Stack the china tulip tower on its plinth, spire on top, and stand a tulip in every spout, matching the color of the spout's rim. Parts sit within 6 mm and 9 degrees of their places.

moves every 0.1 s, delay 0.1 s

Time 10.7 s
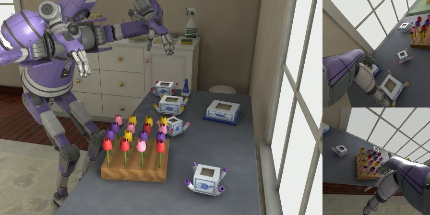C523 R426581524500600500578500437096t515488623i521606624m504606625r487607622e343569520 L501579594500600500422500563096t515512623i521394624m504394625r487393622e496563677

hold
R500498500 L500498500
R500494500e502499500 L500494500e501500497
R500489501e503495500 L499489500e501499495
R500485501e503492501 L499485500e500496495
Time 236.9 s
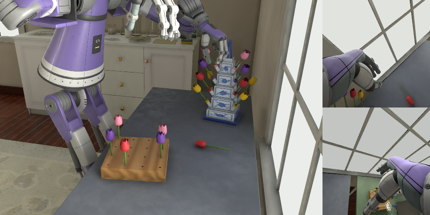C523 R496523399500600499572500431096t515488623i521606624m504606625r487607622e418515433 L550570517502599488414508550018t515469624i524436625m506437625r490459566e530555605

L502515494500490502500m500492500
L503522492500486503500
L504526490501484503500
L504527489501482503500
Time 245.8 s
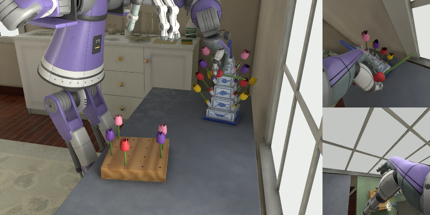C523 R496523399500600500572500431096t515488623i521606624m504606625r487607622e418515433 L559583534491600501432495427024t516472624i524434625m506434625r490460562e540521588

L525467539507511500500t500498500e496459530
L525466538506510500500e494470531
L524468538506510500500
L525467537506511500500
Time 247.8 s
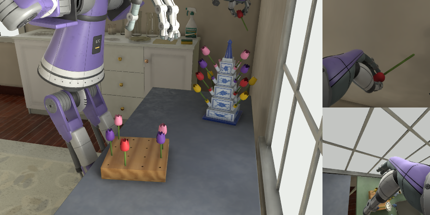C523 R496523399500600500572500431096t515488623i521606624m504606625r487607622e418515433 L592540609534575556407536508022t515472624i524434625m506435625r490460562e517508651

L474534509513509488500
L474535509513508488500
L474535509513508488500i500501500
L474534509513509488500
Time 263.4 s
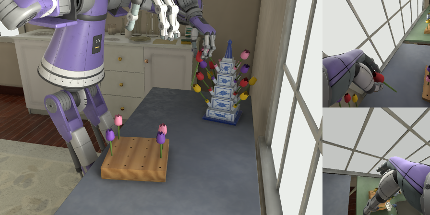C523 R496523399500600500572500431096t515488623i521606624m504606625r487607622e418515433 L540566525493599485431506572024t515474624i524435625m506434625r490460564e532541623

L539483537501491503500e492480527
L538483537501491503500
L538483537501490503500
L539483537501490503500
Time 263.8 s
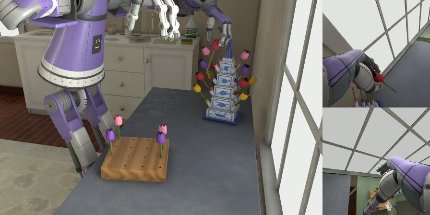C523 R496523399500600500572500431096t515488623i521606624m504606625r487607622e418515433 L557558541490598485421502562024t515474624i524435625m506434625r490460564e528533634

L539484538501491503500
L538485537500491503500
L539488537500490503500
L539492538501490503500
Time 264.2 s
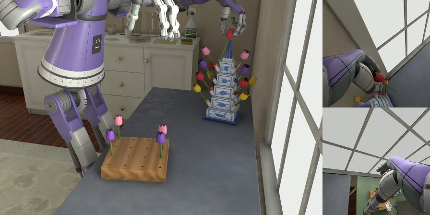C523 R496523399500600500572500431096t515488623i521606624m504606625r487607622e418515433 L574551557487598484414497550024t515474624i524435625m506434625r490460564e526529640

L540496539501490503500
L540500539501490503500
L539507538501491503500
L539513538501491502500e504498495
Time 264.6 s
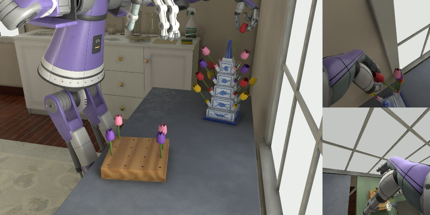C523 R496523399500600499572499431096t515488623i521606624m504606625r487607622e418515433 L591549573485597483407492537024t515474624i524435625m506434625r490460564e526527640

L537519535501490502500e505499493
L535526534501490503500
L530536529501491503500
L524543525501492502500
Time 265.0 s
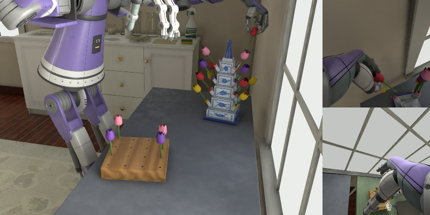C523 R496523399500600499572499431096t515488623i521606624m504606625r487607622e418515433 L607556588482597481404487524024t515474624i524435625m506434625r490460564e528527636

L513549516501494501500
L502549506501496500500
L495544499501497500500
L492533496
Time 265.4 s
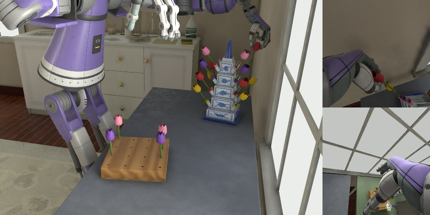C523 R496523399500600499572500431096t515488623i521606624m504606625r487607622e418515433 L613576596481596480402484515024t515474624i524435625m506434625r490460564e528533634

L493522495
L494515496
L497507498
hold
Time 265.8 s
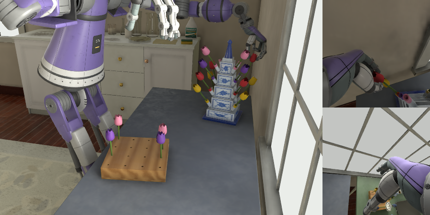C523 R496523399500600500572500431096t515488623i521606624m504606625r487607622e418515433 L610586594482596481402484514024t515474624i524435625m506434625r490460564e526537636

L500500500
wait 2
L499502500
L498504500
L498505500
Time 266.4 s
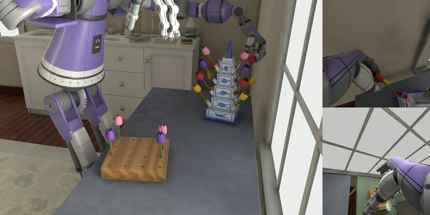C523 R496523399500600499572500431096t515488623i521606624m504606625r487607622e418515433 L610588594482596481402484514024t515474624i524435625m506434625r490460564e526538636

L498505500
L498504499
L498503499
L498503499
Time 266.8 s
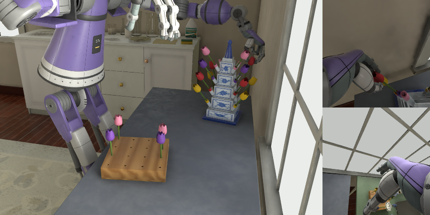C523 R496523399500600500572500431096t515488623i521606624m504606625r487607622e418515433 L609590593482596481402484514024t515474624i524435625m506434625r490460564e525538637

L498503499
L500504499
L501504499
L502505498
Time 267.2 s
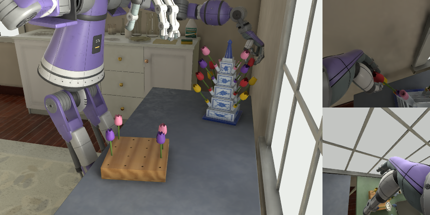C523 R496523399500600499572500431096t515488623i521606624m504606625r487607622e418515433 L608591593482596481402484514024t515474624i524435625m506434625r490460564e525539637

L504504498
L504504498
L504504497
L504504498t501499500
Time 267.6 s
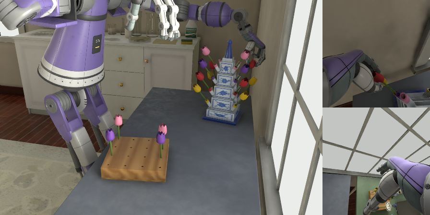C523 R496523399500600499572500431096t515488623i521606624m504606625r487607622e418515433 L610593592481596481402484514024t515474624i524435625m506434625r490460564e526540635

L504504498
L502505498
L501505498
L500505499
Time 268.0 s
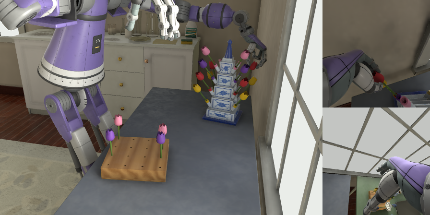C523 R496523399500600499572500431096t515488623i521606624m504606625r487607622e418515433 L611595591481596481402484514024t515474624i524435625m506434625r490460564e527541633

L499505499
L498505499e499498503
L497505499
L497504499
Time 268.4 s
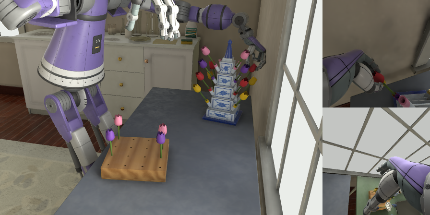C523 R496523399500600500572500431096t515488623i521606624m504606625r487607622e418515433 L610597591481596481402484514024t515474624i524435625m506434625r490460564e527541633

L497505499
L498503499
hold
hold
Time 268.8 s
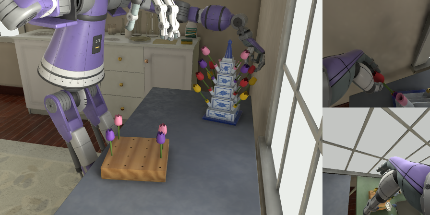C523 R496523399500600499572500431096t515488623i521606624m504606625r487607622e418515433 L609598591481596481402484514024t515473624i524435625m506434625r490460564e526541634

hold
Li500501500
Lt499500500i500499500
Lt500501500m500499500
Lt500502500i500498500m500498500
Lt500503500i500498500m500497500
Lt500504500i500497500m500496500
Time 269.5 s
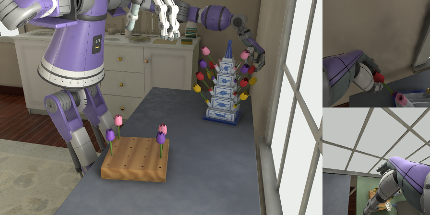C523 R496523399500600499572500431096t515488623i521606624m504606625r487607622e418515433 L609598591481596481402484514026t515474624i524433625m506433625r490460564e526541634

Lt500504500i500494500m500494500r500500501
Li500495500m500496500
Lr500500502
Lr500500501
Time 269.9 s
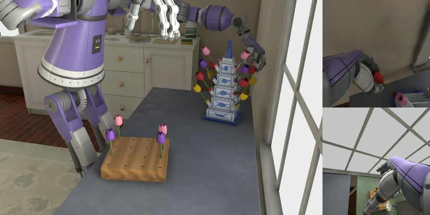C523 R496523399500600499572500431096t515488623i521606624m504606625r487607622e418515433 L609598590482596481402484514036t515478624i524428626m506427626r490460565e526541634

L500501500
hold
L502497501
L505489502
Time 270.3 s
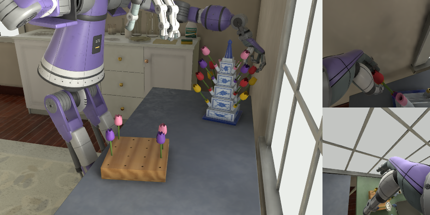C523 R496523399500600499572500431096t515488623i521606624m504606625r487607622e418515433 L609599591482596481402484514037t515479624i524427626m506427626r490460566e526541634

L508477502
L510464502
L503456496500502499500
L490454486501504498500
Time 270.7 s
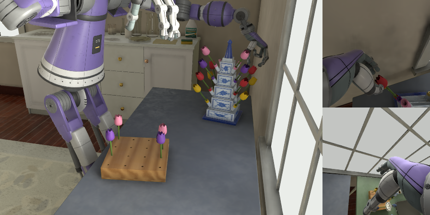C523 R496523399500600499572500431096t515488623i521606624m504606625r487607622e418515433 L612590591482596480402484514037t515479624i524427626m506427626r490460566e528538632

L481454478501504497500
L477454476501504497500
L476457475500504497500
L475460473500505497500
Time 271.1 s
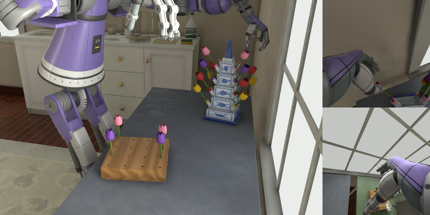C523 R496523399500600500572500431096t515488623i521606624m504606625r487607622e418515433 L606570584485597483403488519037t515479624i524427626m506427626r490460566e527533637

L472464469500505497500e501489502
L468471465501505497500e502491499
L465481462501505497500
L463492460500506497500
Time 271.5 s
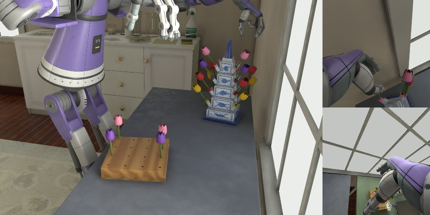C523 R496523399500600499572500431096t515488623i521606624m504606625r487607622e418515433 L594555571489598484404493525037t515479624i524427626m506427626r490460566e527529638

L464503460500506497500
L463510459501505497500
L464517460501505497500
L465521462500505497500
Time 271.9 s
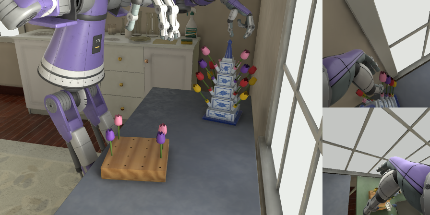C523 R496523399500600499572500431096t515488623i521606624m504606625r487607622e418515433 L578555554493599486406498533037t515479624i524427626m506427626r490460566e529531635

L465524463500505497500e506513484
L466524464500504497500e507513480
L466524464501504497500
L467523464501504497500
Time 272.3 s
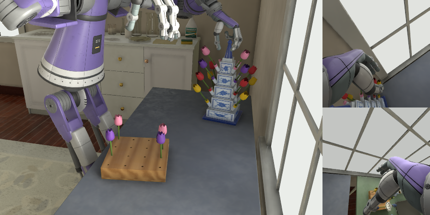C523 R496523399500600500572500431096t515488623i521606624m504606625r487607622e418515433 L563564538497599487408502539037t515479624i524427626m506427626r490460566e531537627

L467524463500504497500
L465525462500505497500
L465525463501505497500
L466524464501504497500e499518463
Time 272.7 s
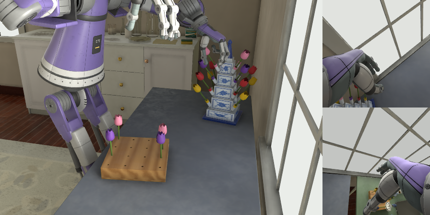C523 R496523399500600499572500431096t515488623i521606624m504606625r487607622e418515433 L549575523501599488411506545037t515479624i524427626m506427626r490460566e533546614

L466525463500504497500e497517462
L466524463500504497500
L466524464500505497500
L466524464500505497500
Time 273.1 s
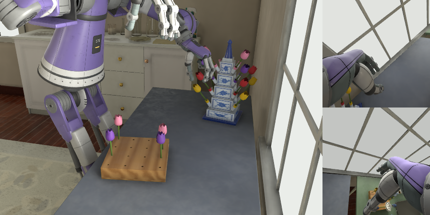C523 R496523399500600499572500431096t515488623i521606624m504606625r487607622e418515433 L534585507505599489414510550037t515479624i524427626m506427626r490460566e532554597

L466524464501504497500e487515460
L466524464501504497500e485513459
L465524463500504497500e482513460
L465525463500504497500e478513461
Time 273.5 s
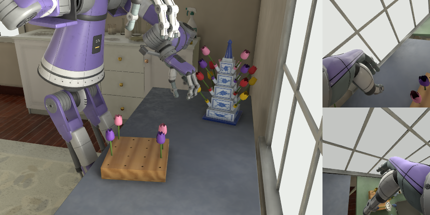C523 R496523399500600499572499431096t515488623i521606624m504606625r487607622e418515433 L520595492509599489418513556037t515479624i524427626m506427626r490460566e526561580

L468524465500504497500e477511465
L471525469500504497500e477510470
L478524477500503498500
L488520486500502499500
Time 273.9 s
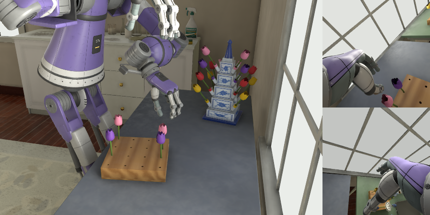C523 R496523399500600499572500431096t515488623i521606624m504606625r487607622e418515433 L506606477513599489422516561037t515479624i524427626m506427626r490460566e516566565

L495514494
hold
hold
hold
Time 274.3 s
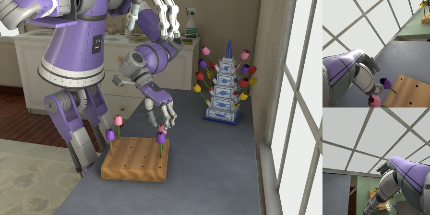C523 R496523399500600499572500431096t515488623i521606624m504606625r487607622e418515433 L502612473513599489423517562037t515479624i524427626m506427626r490460566e512568562

hold
L500506500
L500513500
L500519499
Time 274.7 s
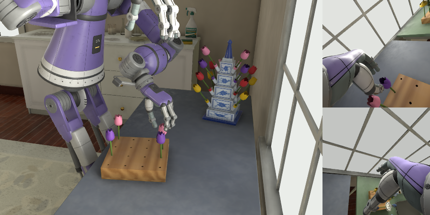C523 R496523399500600499572500431096t515488623i521606624m504606625r487607622e418515433 L502613473513599489423517562037t515479624i524427626m506427626r490460566e512568562

L501520499
L501518499
L500513500e498502500
L500507500
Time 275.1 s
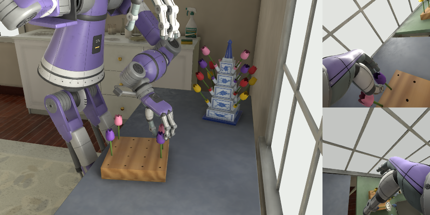C523 R496523399500600499572500431096t515488623i521606624m504606625r487607622e418515433 L503621473513599489423517562037t515479624i524427626m506427626r490460566e509571563

hold
hold
Lt500498501i500503500m500503500
Lt500492501i500509500m500509500
Lt500499500i500501500m500501500
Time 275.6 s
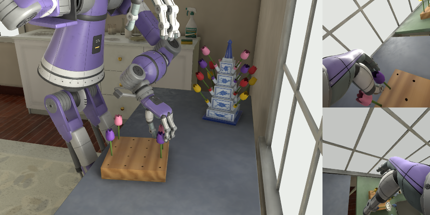C523 R496523399500600499572500431096t515488623i521606624m504606625r487607622e418515433 L503622473513599489423517562036t515479624i524427626m506428626r490460566e509571563

Lt500497499i500502499m500502499r500500499
Lt500495500i500505500m500504500r500500501
Lt500496500i500505500m500505500r500500501
Lt500496500i500501500m500505500r500500501
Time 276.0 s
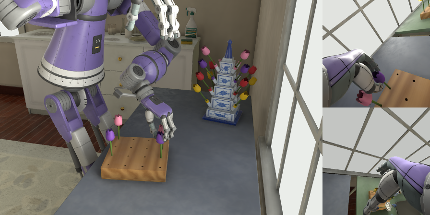C523 R496523399500600499572500431096t515488623i521606624m504606625r487607622e418515433 L503622473513599489423517562026t515474624i524433625m506433625r490460565e509571563

Lt501499499i499501499m500499499r500500499
hold
Lr500500498
Lt500499500
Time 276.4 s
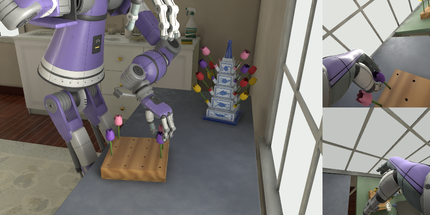C523 R496523399500600500572500431096t515488623i521606624m504606625r487607622e418515433 L503622473513599489423517562024t515473624i524433625m506435625r490460566e509571563

Li500501500
L500499500
L500493500
L500486500
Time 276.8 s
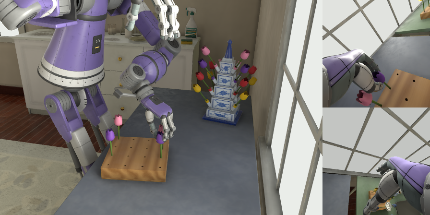C523 R496523399500600499572500431096t515488623i521606624m504606625r487607622e418515433 L503622473513599489423517562025t515473624i524433625m506434625r490460564e509571563

L500478500
L500474500
L500476500e507491497
L500483500e506492497
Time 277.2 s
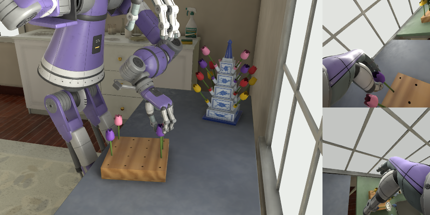C523 R496523399500600500572500431096t515488623i521606624m504606625r487607622e418515433 L503614473513599489423517562025t515473624i524433625m506434625r490460564e511569562

hold
L500497499
hold
Lt499499500
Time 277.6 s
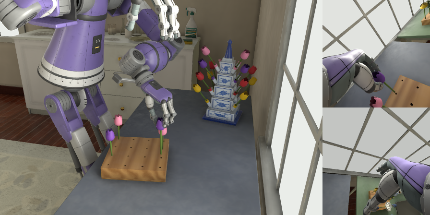C523 R496523399500600500572500431096t515488623i521606624m504606625r487607622e418515433 L503609473513599489423517562025t515473624i524433625m506434625r490460564e513567561

L501499501
L502493502
L506485506500499500500t500498500
L514480516500497501500m500501501
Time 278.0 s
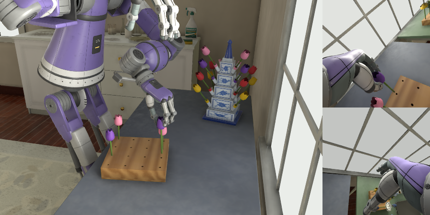C523 R496523399500600500572500431096t515488623i521606624m504606625r487607622e418515433 L503608473513599489423517562024t514473625i524433625m506434625r490460564e513566562

L523479526500495503500
L530478533500493503500i500502500m500501500e522491529
L532477536500492504500m500501500e522488532
L533476537500492504500t501498500i500503500e520488534
